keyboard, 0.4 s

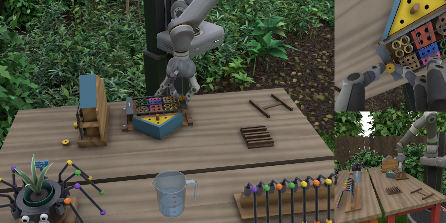R 34 754 1239, 1 100 1, -91 0 42, 21, tips 0 -24 175, 30 103 173, 0 21 178, -30 95 176. Base. Camera 863, -2 56 83, 100 4 0

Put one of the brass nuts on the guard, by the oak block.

> e40 x15 middle 0 -1 0
